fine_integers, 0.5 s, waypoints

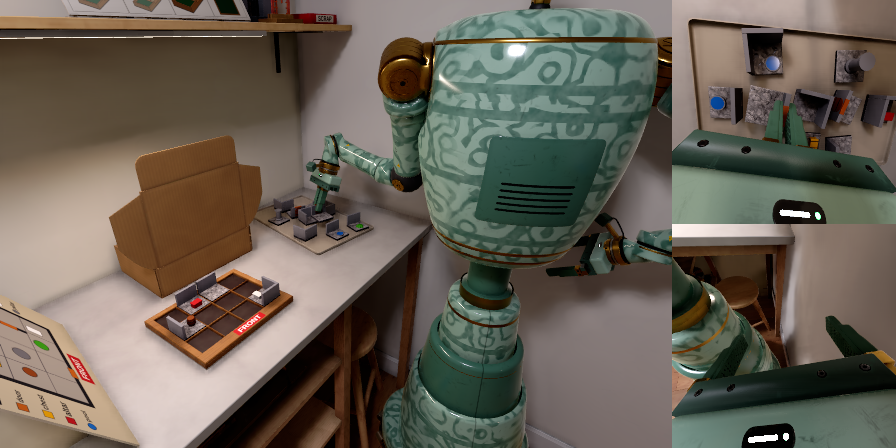R 112 -198 878, 55 65 -53, 83 -48 26, 110. L 295 499 895, -23 25 -94, 72 70 1, 6. Base. Camera -834 234 1411, 88 16 -45, 17 -98 -1
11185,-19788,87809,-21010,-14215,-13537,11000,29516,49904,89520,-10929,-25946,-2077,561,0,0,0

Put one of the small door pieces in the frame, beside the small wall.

11193,-19798,87798,-21008,-14213,-13538,11000,22250,52083,92617,-13918,-24612,-2522,0,-10,3,1
